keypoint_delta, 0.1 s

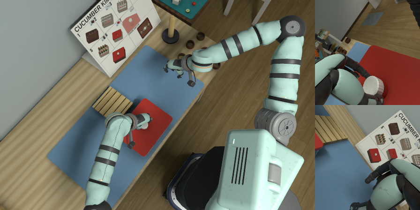R 75 944 455, 0 100 0, -89 0 45, 28, tips 13 11 104, 13 67 105, 6 37 62. L -46 995 243, -1 100 -1, -80 -2 -60, 22, tips 13 -16 105, 13 -63 105, 6 -38 53. Base. Camera 1105, 1 95 31, 100 -1 0

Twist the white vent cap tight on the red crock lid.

R500500499496499503504499499t500499500i500500500m500500499 L499499499515501484486501519t501501500i500499500m500500500 B500500500
